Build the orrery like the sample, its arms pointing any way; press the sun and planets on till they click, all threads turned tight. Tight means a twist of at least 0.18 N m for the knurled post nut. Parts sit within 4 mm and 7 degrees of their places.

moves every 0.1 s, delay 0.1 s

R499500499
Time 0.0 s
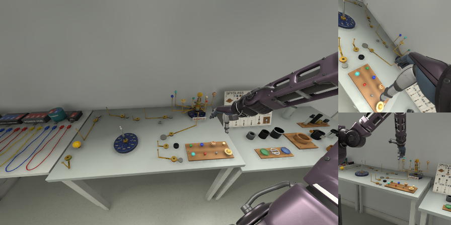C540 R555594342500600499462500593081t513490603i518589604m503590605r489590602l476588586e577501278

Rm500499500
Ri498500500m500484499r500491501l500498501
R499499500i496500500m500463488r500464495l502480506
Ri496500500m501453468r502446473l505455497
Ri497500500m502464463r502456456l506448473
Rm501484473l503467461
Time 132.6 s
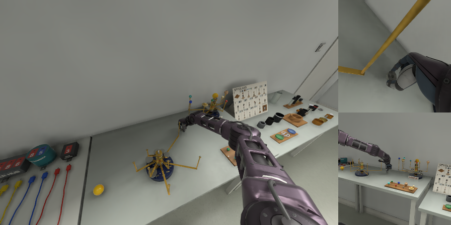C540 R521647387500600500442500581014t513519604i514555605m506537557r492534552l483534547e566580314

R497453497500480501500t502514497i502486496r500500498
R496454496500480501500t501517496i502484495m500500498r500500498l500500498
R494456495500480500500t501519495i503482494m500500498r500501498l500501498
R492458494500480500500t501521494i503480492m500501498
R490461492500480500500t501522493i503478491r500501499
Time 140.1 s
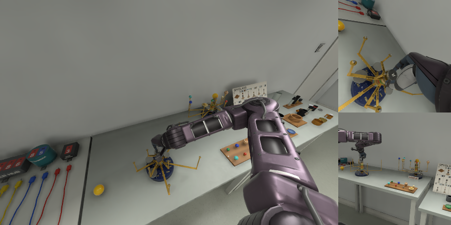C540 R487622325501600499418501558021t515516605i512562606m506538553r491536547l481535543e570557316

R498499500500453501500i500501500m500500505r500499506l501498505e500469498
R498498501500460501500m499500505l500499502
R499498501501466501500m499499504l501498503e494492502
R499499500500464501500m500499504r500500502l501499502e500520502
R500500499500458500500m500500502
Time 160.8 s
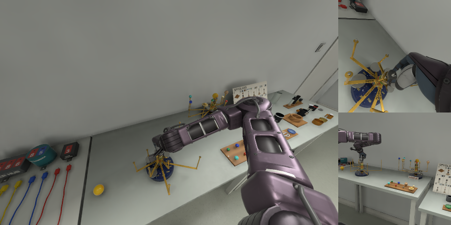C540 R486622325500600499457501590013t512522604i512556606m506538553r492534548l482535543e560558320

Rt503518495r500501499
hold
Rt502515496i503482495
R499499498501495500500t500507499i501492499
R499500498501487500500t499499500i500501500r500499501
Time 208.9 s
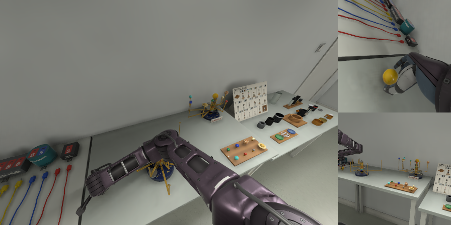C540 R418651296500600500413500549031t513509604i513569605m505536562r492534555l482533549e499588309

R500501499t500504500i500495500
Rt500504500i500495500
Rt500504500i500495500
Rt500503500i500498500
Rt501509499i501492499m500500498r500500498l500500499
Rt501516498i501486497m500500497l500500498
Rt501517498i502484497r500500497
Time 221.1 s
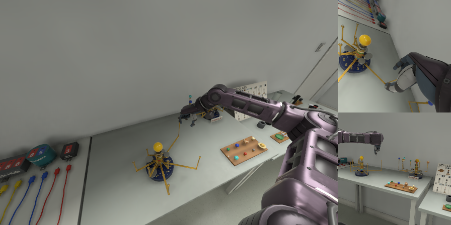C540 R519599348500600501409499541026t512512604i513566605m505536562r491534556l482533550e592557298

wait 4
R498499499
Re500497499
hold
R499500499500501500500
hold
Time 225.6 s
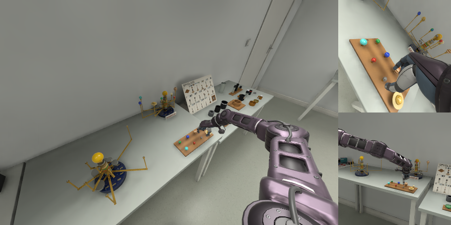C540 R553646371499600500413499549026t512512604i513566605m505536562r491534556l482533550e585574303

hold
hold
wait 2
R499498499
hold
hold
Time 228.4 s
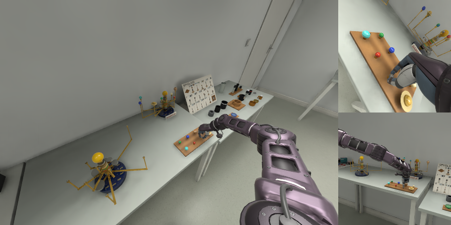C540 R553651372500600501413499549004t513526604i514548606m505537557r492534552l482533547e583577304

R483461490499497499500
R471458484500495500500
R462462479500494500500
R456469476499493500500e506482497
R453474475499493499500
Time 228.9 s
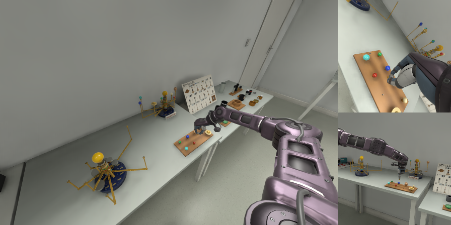C540 R539633364501600500409501542004t513525604i514547606m505536557r492535551l482533546e589567301

R451478474499493499500
R450481474500492499500
R449483473500492500500
R450484473499492500500
R449485472499492500500
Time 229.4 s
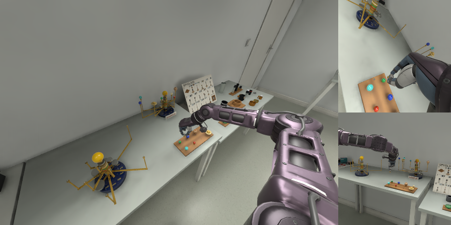C540 R515624352502600500405502530004t513525604i514547606m505536557r492535551l482533546e585563305

R449485473499492499500
R449486473500492499500e477494518
R449486473500492499500e474491519
R449485473500492500500
R449485472500492500500
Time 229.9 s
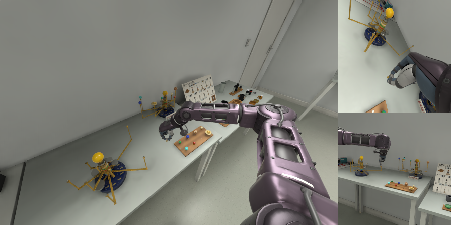C540 R490617339504600500401504517004t513525604i514547606m505536557r492535551l482533546e573560314

R450485473500493500500
R450486473500493499500
R450486473500492499500
R449485472500492500500e455491514
R449485473500492500500e452491511
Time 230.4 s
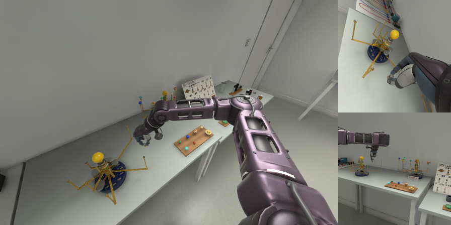C540 R466610326505600500400505504004t513525604i514547606m505536557r492535551l482533546e553558322

R449486473500492499500
R450487472500492499500t502507499r500500499l500501499
R450488472500492500500e450493501
R449490472500492500500e446492497
R449494472500492500500
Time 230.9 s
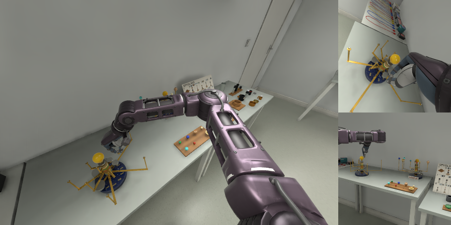C540 R441604313506600500401506490004t514525605i514547606m505536557r492535550l482534545e527554324

R453502474500493500500
R460511478500494500500
R475517486
R489517493
R499511498
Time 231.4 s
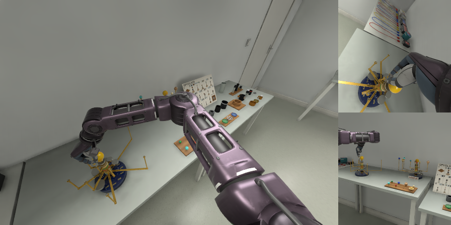C540 R425608304507600501402507482004t514525605i514547606m505536557r492535550l482534545e510557321

hold
R500500499
hold
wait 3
R501500499
hold
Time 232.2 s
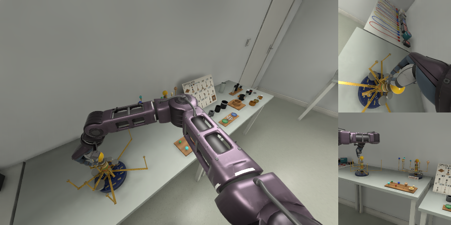C540 R425609304506600501402506482004t514525605i514547606m505536557r492535550l482534545e510558321

hold
hold
R499502499
R499504499
R499505499
R499505499
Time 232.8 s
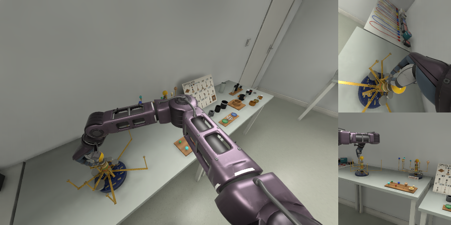C540 R425610304506600501402506482004t514525605i514547606m505536557r492535550l482534545e510559321

R500505499
R500505498
hold
hold
hold
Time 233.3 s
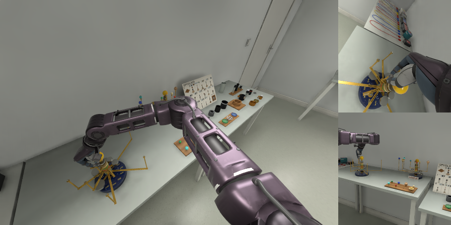C540 R425612304506600501402506482004t514525605i513547606m505536557r492535550l482534545e510560321

Rt500504499i501496499
Rt501500500i500499500
Rt500498500i500502500
Rt500495500i499504500
Rt500492500i499510499m500500501r500500501l500500501
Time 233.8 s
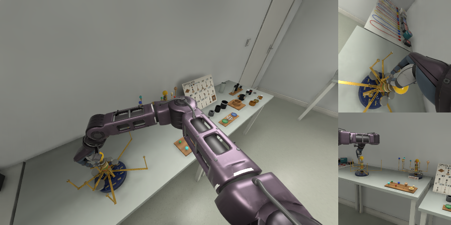C540 R425612304506600501402506482007t513523605i513549606m505536557r492535550l482534545e510560321

Rt499496500i499509499m500499503r500499502l500499502
Rt500501499i500505499r500498503l501499503
Rm500499503l501499503
R500496499500499502500t500503500i500499500m500500502r500500502
R502490499500499505500
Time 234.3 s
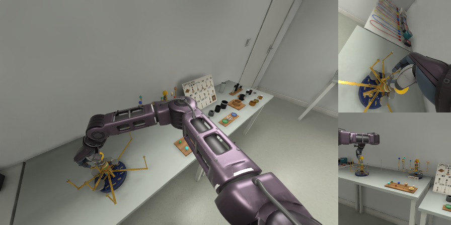C540 R425612304506600501402506481012t513521604i513557605m505535561r492533553l482533549e510560321

R503488499499500506500t499501500m500501501r500500501l500500501
R502492499m500501501r500500501
hold
Rm500501501r500501501
hold
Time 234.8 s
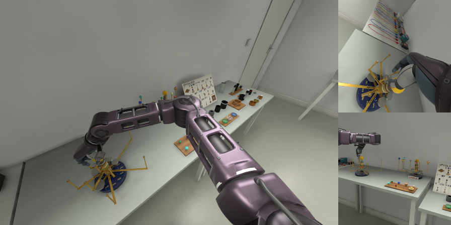C540 R425609304500600500402500481011t513522604i513557606m505536562r492533555l482533550e513559322

Rt500505500i500494500
hold
Ri500494500
Rt500504500i501494500
Rt500504500i501494500
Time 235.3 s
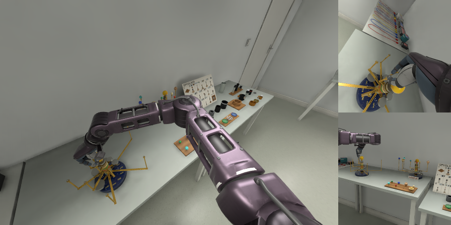C540 R425609304500600500402500481003t513527604i513550606m505537562r492534555l482533550e513559322

Rt500504500i501494500
R500500499t500505500i501494499
Rt500505500
Rt500505500
Rt500502499
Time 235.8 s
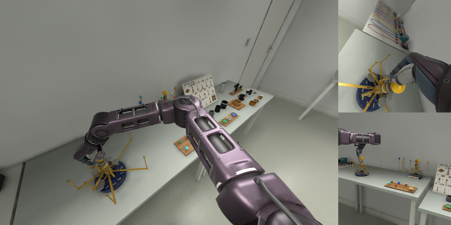C540 R426609304500600500402500481000t513533605i514543605m505537562r492534555l482533550e513560322

R500501498t501506498i501493498m500500499r500500499l500500499
Rt501505498i501494498m500500497r500500498l500500498
R499501499r500500497
R499501499m500500497l500500498
Rt500505499i500498499l500501499
R500504498t500505499i500499500m500499500r499500500
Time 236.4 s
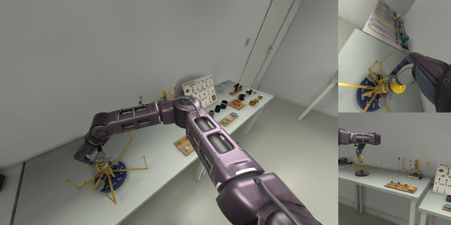C540 R425610304500600500402500481000t513532605i515541605m505537559r492534552l482533547e513560322

R500508499t500507498i500498499m500500501r500500501l500500501e501500500
R500512499t501512497i501492497r500501500l501500500e501503500
R500516499m500500499r500501499
R500516500m500500498r500501498l500500498
R500516500
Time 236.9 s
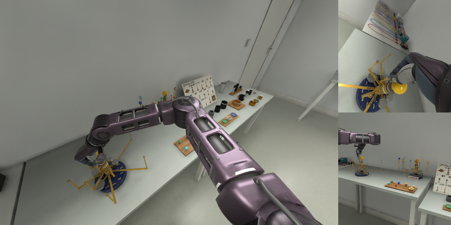C540 R425611305499600500402499481000t512533605i514542605m505537559r492535552l482533547e512560322

Rm500500498l500500499
hold
hold
R500503500t501505498i501495498
R502490502t500499500i500501500m500500501
R511479509500505499500t500497500i500502501
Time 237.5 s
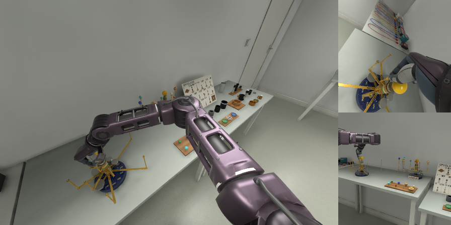C540 R425610304500600500402500481000t511533605i514541605m505537557r492535551l482533546e513559322

R524473516500510500500t500491500i498513501m500500503r500500502l500500501
R538481522500515501500t501481499i498526501m500500503r500499502l500499502
R546493528500518500500t501480499i499524500m500500504r500499503l500499503e547489506
R548502531500520500500t501486499m500500502
R547505532500520500500i500506499m500500502r500500502
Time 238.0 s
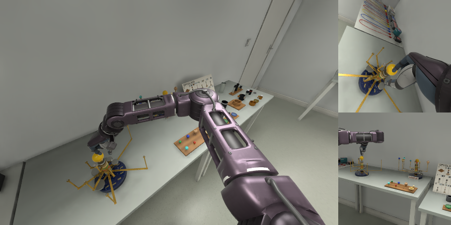C540 R441603315500600500400500503024t512514605i513565606m505536561r492534554l482532548e532554325

R548508531500520499500l500500501
R548509532500520499500
R547509531500520499500
R547510531500520500500
R548510531500520500500e541504488
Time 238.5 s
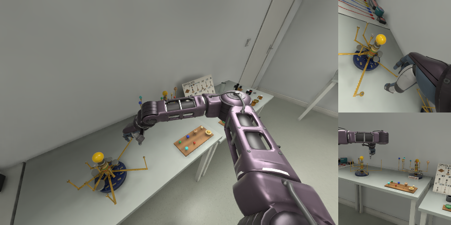C540 R464607331500600500407500537029t513510604i513568605m505536562r492534555l482532550e555557322

R548510532501520500500e538502487
R548509532501520499500
R547510531500520499500
R548509532500521499500
R547510532500521500500
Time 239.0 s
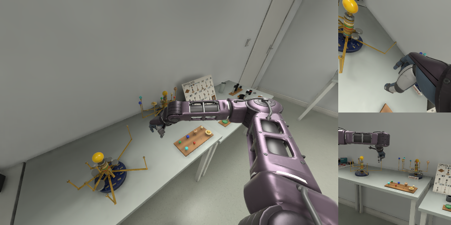C540 R488612347500600500425500566029t513510604i513568605m505536562r492534555l482532550e572559315

R547509532501520500500
R548510532500520500500e521501486
R548510532500520499500
R548509532500520499500
R547509531501520499500
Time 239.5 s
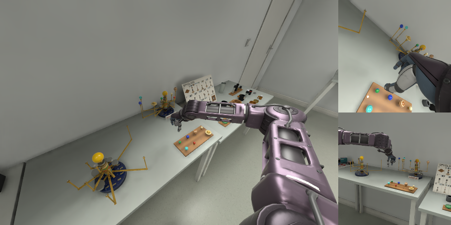C540 R512618363500600499452500588029t513510604i513568605m505536562r492534555l482532550e581561308

R548510532501520500500
R547511531501520500500
R547512532500520500500
R547514531500520499500e498503501
R546517531500520499500e494504504
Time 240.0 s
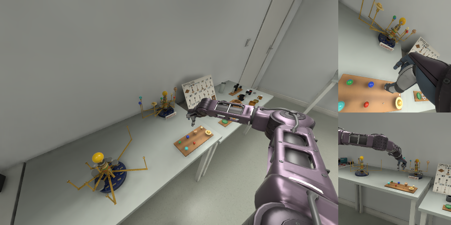C540 R536623379499600499484501599029t513510604i513568605m505536562r492534555l482532550e583563307

R543523529501519499500e489507508
R540529527501517500500
R533536522501514499500
R523540516500510499500
R511535508500506500500
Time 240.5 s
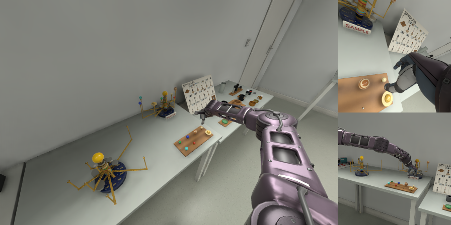C540 R556637392500600499513501599029t513510604i513568605m505536562r492534555l482532550e576570311

R503525503501502500500
R499513500
hold
hold
R499499498
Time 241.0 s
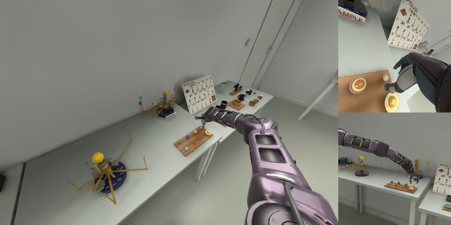C540 R558646394500600500516500599029t513510604i513568605m505536562r492534555l482532550e572574312

hold
hold
R499505499t500506500i500495500
R498510500
R498515500i500495500
R498514500t500504500i500495500
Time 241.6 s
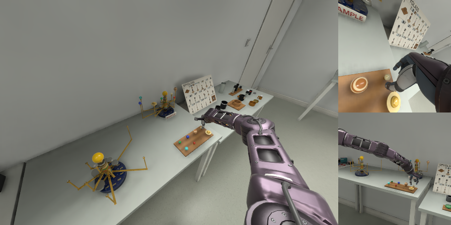C540 R557650394500600500516500599022t513515604i513563605m505536562r492534555l482532550e571576313

R499512499t500504500i500495500
R499507499i500495500
Rt500504500i500495500
Rt500504500i500495500
Rt500504500i500495500
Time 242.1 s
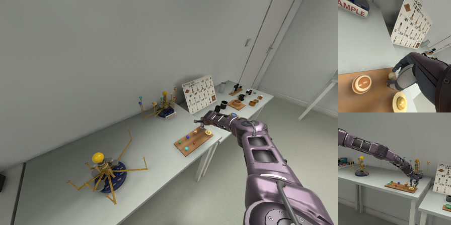C540 R558654395500600500516500599013t513520604i513556605m505536562r492534555l482532550e569578313

Rt500504500i500495500
Rt500504500i501495500
Rt500504500i501495500
Rt500501500i500498500
Rt500505499i500495498m500500499r500500499l501501499
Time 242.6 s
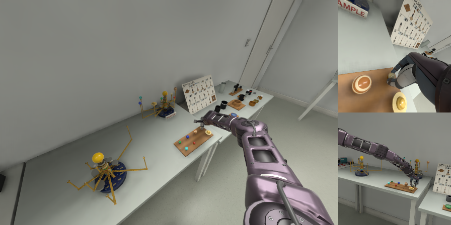C540 R558654395500600500516500599008t513524605i513551606m505536562r492534555l482532550e569578313

Rm500500497r500500498l501501498
R499495498t500507498i501493498
R499487498m500500497r500500498l500500498
R495475496m500500497r500500498l500500498
R487463491500498500500r500500498
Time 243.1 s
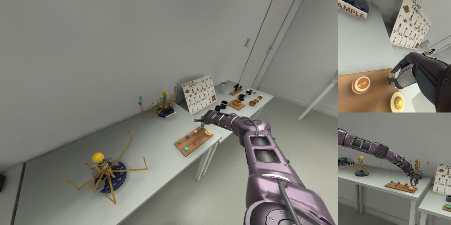C540 R557649394500600500516500599007t513524604i513551606m506537558r492534552l482533547e571576312

R476457485500495500500e521474493
R466459479500493500500e518476493
R459466474500491500500e513482495
R454471472500490500500
R452476471499490500500
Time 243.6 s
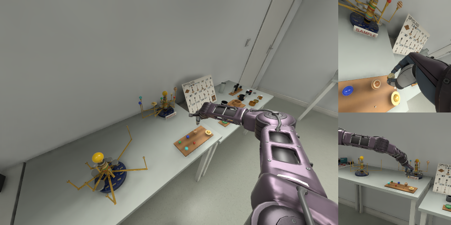C540 R541631385500600501504499600007t513524604i513551606m506537557r492534551l482533546e579565310

R450479471499490500500
R449482470499490500500
R448484470500489500500t501506499m500500499r500501499l500501499
R448484469500489500500e487494509
R448484470500489500500e485494510
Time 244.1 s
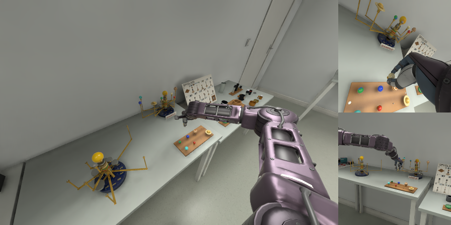C540 R516622371501600501487500599007t513524605i513550605m506537557r492535550l482534545e576563312

R449485470499490500500e481493512
R449485470499490500500
R450485470499490500500
R449484470500489500500
R450485470500489500500
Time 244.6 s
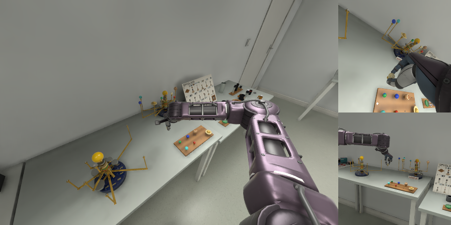C540 R492614356501600500470500595007t513524605i513550605m506537556r492535550l482534545e565560318

R449485469500489501500e466490513
R449485469500490501500e463482511
R450485470500490500500e458476510
R450484470500490500500e457474507
R449484470499490500500e455474504
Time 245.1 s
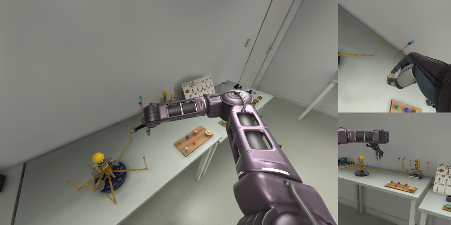C540 R467608342500600500453500588007t513524605i513550605m506537556r492535550l482534545e546553324

R449485470500490500500e455477501
R450484470500489500500e455481498
R450485470500489500500e456487496
R449485470500489500500e456492494
R449487470500490500500e456495492
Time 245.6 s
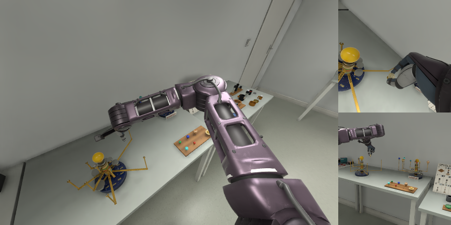C540 R443600328501600500438501579007t513524605i513550605m506537556r492535550l482534545e523544323

R449489469500490501500e455496489
R449494469500490501500e454498486
R448499469500489500500
R453511472500490500500
R462524477500492501500e468531489
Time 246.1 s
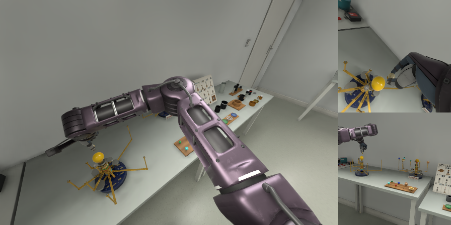C540 R418599313501600500425501567007t513524605i513550605m506537556r492535550l482534545e501544316

R476531484500495501500e479543494
R490527493e491540499
R498518498e498527499
hold
hold
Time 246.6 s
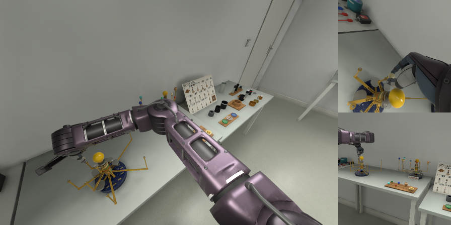C540 R412610309501600499423501563007t513524605i513550605m506537556r492535550l482534545e495558314

hold
R500502499
R500504500
R500506500
R500506500
R500505499
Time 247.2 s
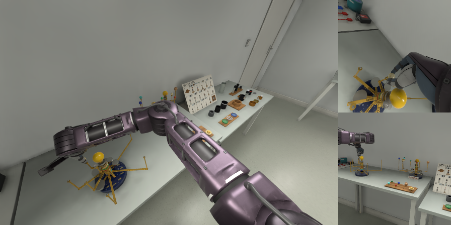C540 R412611310500600499423501563007t513524605i513550605m506537556r492535550l482534545e495560314

R500504499
Rt502507499i501495499
hold
hold
R500500498
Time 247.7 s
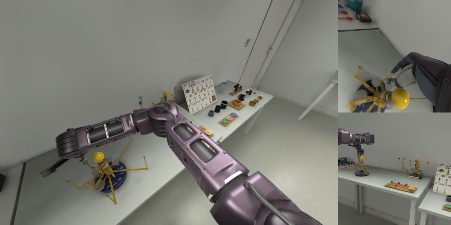C540 R412613310500600500423501563007t514524605i513551606m506537556r492535550l482534545e495561314

hold
Rt500503499i500497499
R500500499t500499500i500499500
Rt500498500i500502500
Rt500496500i500504500
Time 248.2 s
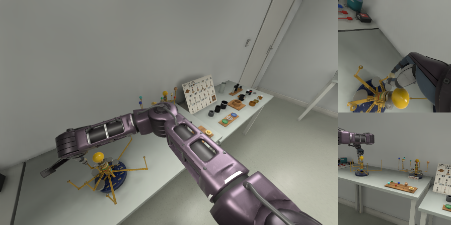C540 R412613310500600500423501563008t514524605i513552606m506537556r492535550l482534545e495561314

Rt500494499i500508499m500500502r500500501l500500501
Rt500497499r500500502
Rt499499500i499503500r500500503l500500502
Rt499501500m500500504
R500495499
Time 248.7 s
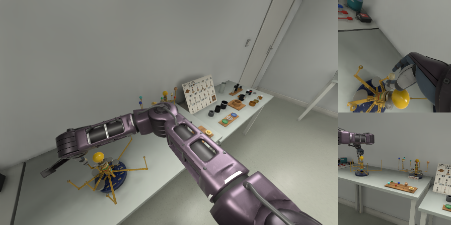C540 R412613310500600499423501563016t513519604i513559606m506537558r492535553l482534547e495561314

R501488499r500500502l500500501
R501485499501500500500l500500501
Rl500500501
Rm500500501r500499501l500499502
hold
